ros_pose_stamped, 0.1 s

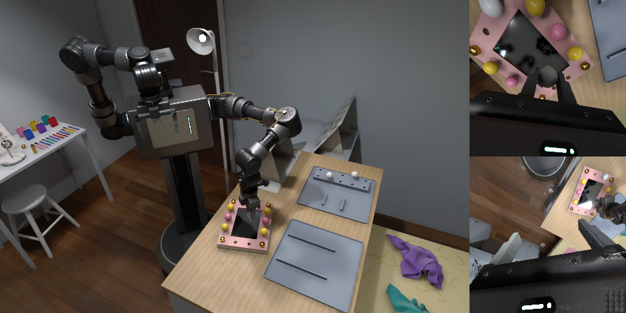R 384 -51 552, 0 0 -100, 0 100 0, 110. L 488 250 128, 0 1 -100, 100 8 0, 33. Base. Camera 1365 -7 1100, -79 18 -59, 27 96 -6
right_pose: {position: {x: 0.3836, y: -0.0505, z: 0.5523}, orientation: {x: 0.000, y: -1.000, z: 0.000, w: 0.000}}
right_gripper: {position: 0.1100}
left_pose: {position: {x: 0.4880, y: 0.2500, z: 0.1279}, orientation: {x: -0.678, y: -0.735, z: -0.001, w: 0.003}}
left_gripper: {position: 0.0333}
base: {forward: 0.0000, left: 0.0000, turn_left: 0.000}

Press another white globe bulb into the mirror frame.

right_pose: {position: {x: 0.3835, y: -0.0508, z: 0.5523}, orientation: {x: 0.000, y: -1.000, z: 0.000, w: 0.000}}
left_pose: {position: {x: 0.5146, y: 0.2034, z: 0.1244}, orientation: {x: -0.686, y: -0.728, z: 0.000, w: 0.000}}
left_gripper: {position: 0.0233}
